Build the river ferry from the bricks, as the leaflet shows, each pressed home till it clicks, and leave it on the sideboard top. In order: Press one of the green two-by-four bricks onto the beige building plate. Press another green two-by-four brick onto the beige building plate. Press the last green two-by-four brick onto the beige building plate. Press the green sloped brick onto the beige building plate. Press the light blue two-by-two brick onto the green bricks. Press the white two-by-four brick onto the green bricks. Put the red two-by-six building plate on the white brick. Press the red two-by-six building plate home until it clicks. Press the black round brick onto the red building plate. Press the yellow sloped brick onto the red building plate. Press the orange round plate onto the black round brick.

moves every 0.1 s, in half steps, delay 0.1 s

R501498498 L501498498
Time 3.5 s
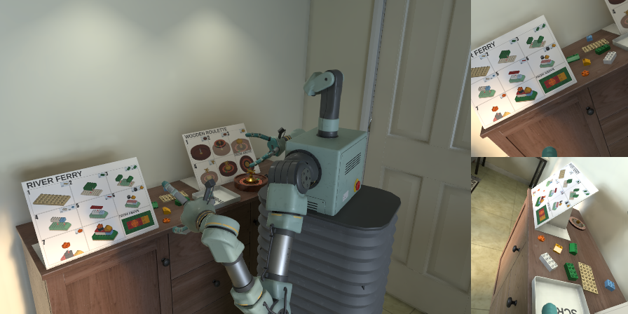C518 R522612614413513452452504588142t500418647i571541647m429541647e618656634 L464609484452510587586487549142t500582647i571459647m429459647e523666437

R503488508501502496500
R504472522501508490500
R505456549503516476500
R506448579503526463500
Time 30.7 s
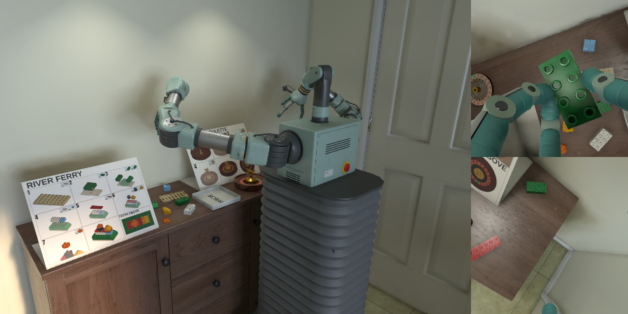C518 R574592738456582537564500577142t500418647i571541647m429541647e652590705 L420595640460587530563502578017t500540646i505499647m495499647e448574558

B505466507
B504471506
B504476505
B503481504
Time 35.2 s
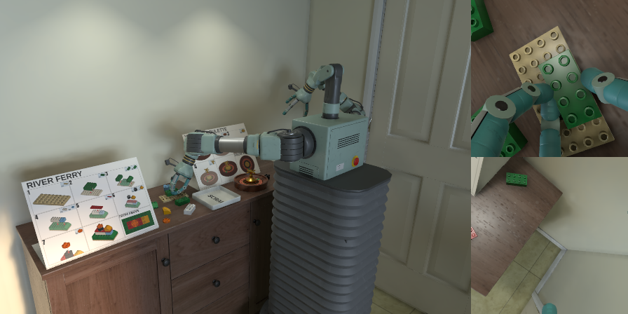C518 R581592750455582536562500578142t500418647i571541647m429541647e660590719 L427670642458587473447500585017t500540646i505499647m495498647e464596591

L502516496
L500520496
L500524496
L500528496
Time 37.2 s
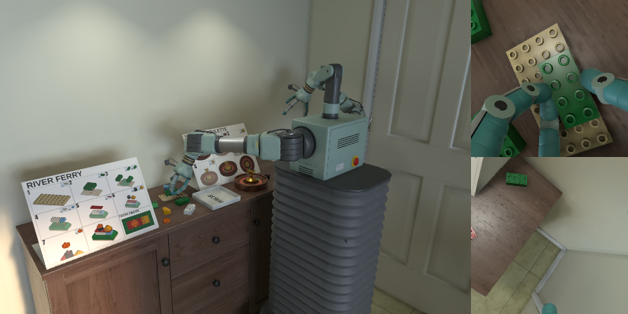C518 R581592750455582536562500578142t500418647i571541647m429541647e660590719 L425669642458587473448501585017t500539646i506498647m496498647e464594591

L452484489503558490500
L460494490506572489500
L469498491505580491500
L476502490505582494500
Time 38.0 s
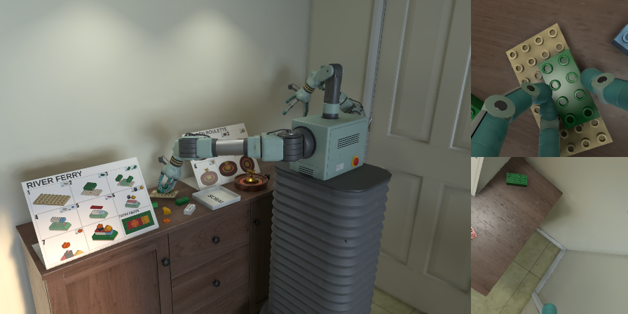C518 R581592750455582536562500578142t500418647i571541647m429541647e660590719 L414668640457590511523499597017t500539646i506498647m496498647e459595567

L492514494504556509500
L494518495503540508500
L497520496
L501514498
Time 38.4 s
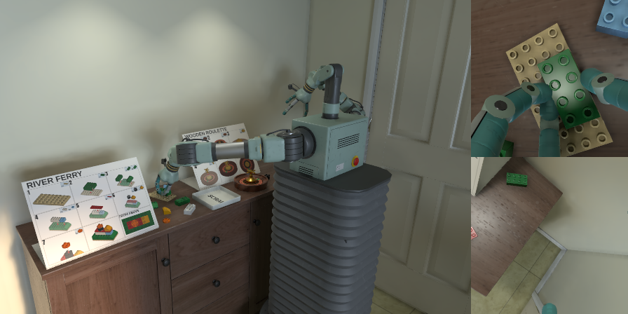C518 R581592750455582536562500578142t500418647i571541647m429541647e660590719 L413671640459587526552499585017t500539646i506498647m496498647e459597561

L501508498502504501500
hold
hold
hold
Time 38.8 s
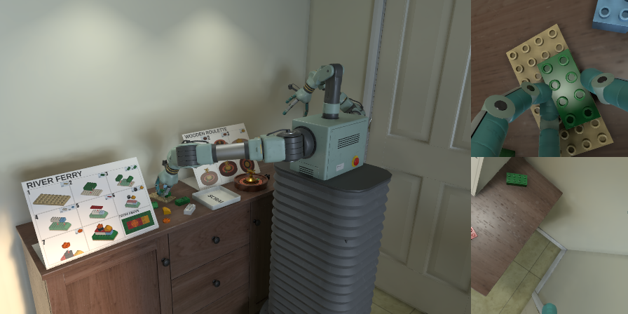C518 R581592750455582536562500578142t500418647i571541647m429541647e660590719 L412671640459587528555499584017t500539646i506498647m496498647e459598560

hold
Lt500515501i492503494m505503495
Lt500519501i505496500m495497500
Lt500526499
Lt500518499i503495500
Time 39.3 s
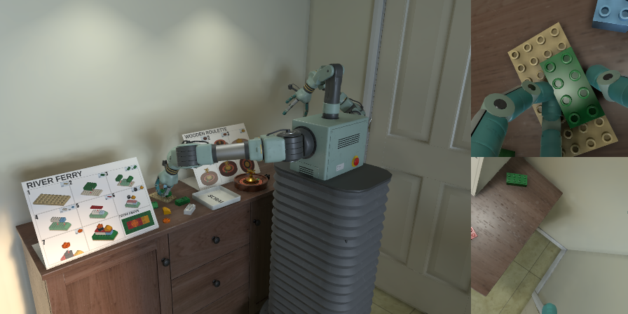C518 R581592750455582536562500578142t500418647i571541647m429541647e660590719 L412672640459587528555499584028t500553647i509498647m496499645e459598560

Lt500508501m493494503
Lt500501503m489492505
Lt500501503m486489506
Lt500504501m483489507
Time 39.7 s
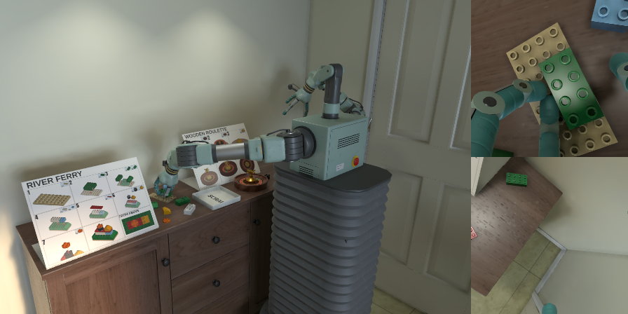C518 R581592750455582536562500578142t500418647i571541647m429541647e660590719 L413672641459587528555499583040t500566648i510495647m494496645e459598560

Lt500507500m482490507
Lt500508499m483492506
Lt500508499m484495506
Lt500507499m485498505
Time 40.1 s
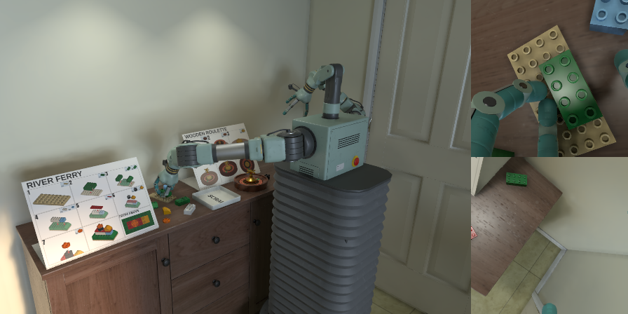C518 R581592750455582536562500578142t500418647i571541647m429541647e660590719 L412671641459587528555499583048t500573648i510495647m492493646e459598560

Lt500507499m486500505
Lt500505499m487502505
L503492495m489503504
L505464496m489503504
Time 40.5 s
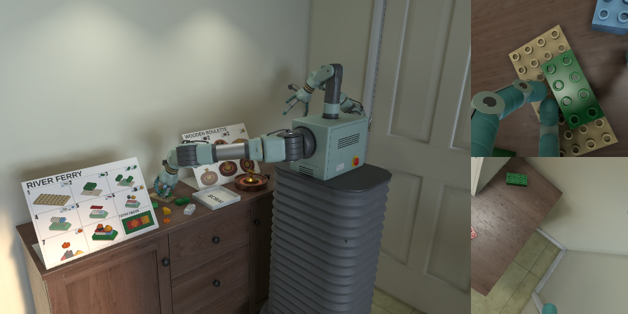C518 R581592750455582536562500578142t500418647i571541647m429541647e660590719 L412671640459587528555499584052t500582647i510495647m492496646e459598560

L524442476498504499500
L552432444498512499500m497498502
L582444412498518499500t500501500m506497498
L598466393500522500500m509497497
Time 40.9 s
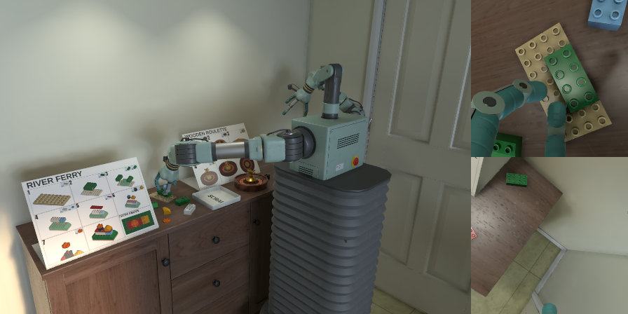C518 R581592750455582536562500578142t500418647i571541647m429541647e660590719 L417663636460587529558500582058t500582647i510495647m482497650e459592550

L595488400500522500500t500501500m508499497
L578504419500520500500
L555508445
L531506471498508499500
